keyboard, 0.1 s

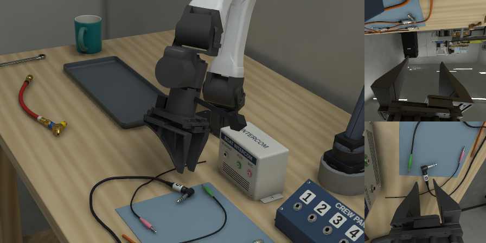R 31 589 973, -21 94 -27, -55 -34 -76, 36. L 312 513 599, -85 32 -41, 35 -24 -91, 75. Camera 639, 2 45 89, 100 -4 0

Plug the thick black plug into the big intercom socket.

R> f2 x11
